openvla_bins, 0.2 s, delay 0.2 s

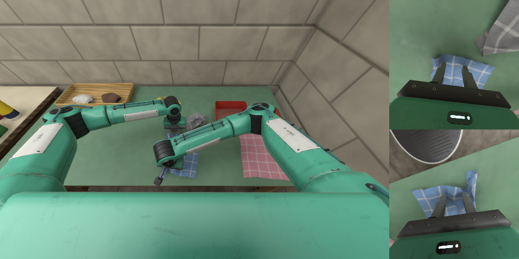R -103 187 637, 1 51 86, -99 -11 8, 41. L -103 27 750, 0 65 76, 100 -2 2, 41. Base. Head 0 54. Camera 661, 0 -58 -81

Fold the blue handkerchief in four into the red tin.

128 128 129 127 129 129 95 128 128 129 128 128 128 96 128 128 128 128 128
